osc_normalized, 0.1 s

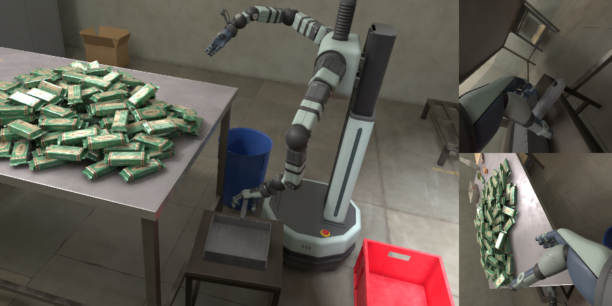R 604 -29 1023, 7 100 0, 56 -4 -83, 81, tips 13 -11 103, 18 89 104, 3 90 105, -10 91 102. L 307 401 476, 22 16 -96, -96 -15 -25, 64, tips 2 6 103, 18 -61 99, 3 -80 105, -11 -80 102. Camera 112 1652 1544, 18 -82 -54, -96 -26 7

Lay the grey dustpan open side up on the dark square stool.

[0.000, 0.000, 0.000, 0.000, 0.000, 0.000, -1.00, 0.000, 0.000, 0.000, 0.000, 0.000, 0.000, 0.000, 0.000, 0.000, 0.000, 0.000, 0.000, -0.011, -0.014, 0.084, 0.000, 0.000, 0.000, -0.66, 0.000, 0.000, 0.000, 0.000, -0.008, 0.006, 0.000, 0.000, 0.000, 0.000, 0.000, 0.000]
